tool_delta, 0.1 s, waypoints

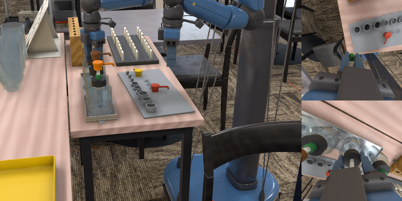R -219 563 1548, 0 100 0, -72 0 70, 51. L 73 490 1338, 0 100 0, 11 0 99, 19. Base. Camera 697, 0 43 90, 100 -1 0

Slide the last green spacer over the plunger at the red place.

R500500500500500590491 L500500500500500500497 B500500500
